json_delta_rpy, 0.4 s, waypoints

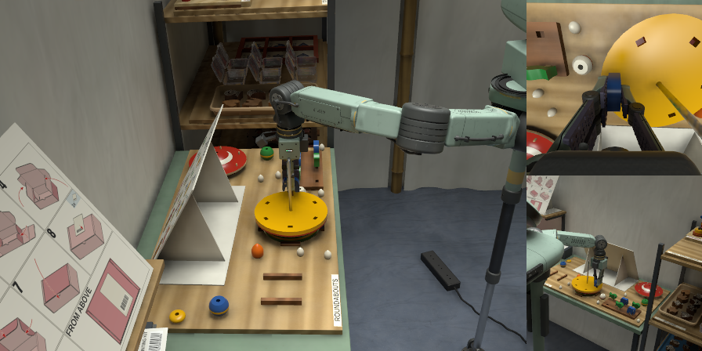R 755 -110 105, 0 -1 -100, 18 98 -1, 16. Base. Camera 935 1151 916, -7 -85 -53, -99 12 -6

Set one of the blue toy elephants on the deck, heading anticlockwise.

{"arm": {"position": {"x": 0.2, "y": 0.0, "z": -6.9}, "rotation": {"roll": 0.1, "pitch": 0.0, "yaw": 0.0}, "grip": 0.07}, "base": {"forward": 0.0, "left": 0.1, "turn_left": 0.0}}
